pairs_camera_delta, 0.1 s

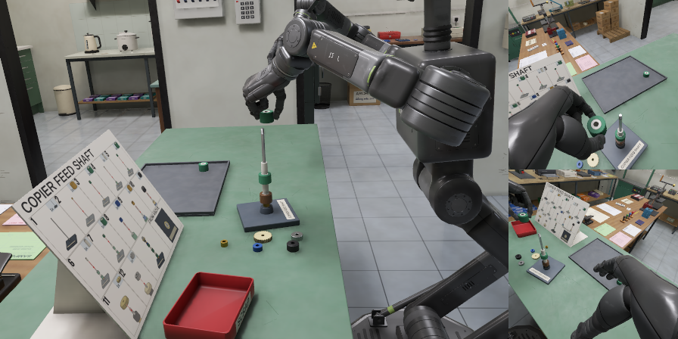R 117 -308 1367, 18 98 -6, -95 16 -28, 96, tips 15 -12 123, 21 106 124, 4 106 125, -13 107 122, -28 104 102. L 27 -124 1033, 14 70 70, 98 3 -22, 15, tips 15 -26 124, 15 -67 125, 6 -45 62, -10 -43 56, -22 -42 51. Base. Camera 540, -6 -93 -35

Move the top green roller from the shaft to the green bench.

R: position x=+1 y=+0 z=-1 | L: position x=+11 y=+51 z=-32 rotation rx=+0.0 ry=+0.1 rz=+0.0 grip=-15 thumb thumb_x=+1 thumb_y=-12 thumb_z=-3 index index_x=+2 index_y=+14 index_z=-4 middle middle_x=+0 middle_y=+0 middle_z=+0 ring ring_x=+0 ring_y=+0 ring_z=+0 little little_x=+1 little_y=+1 little_z=+1 | base forward=+0 left=+0 turn_left=+0.0
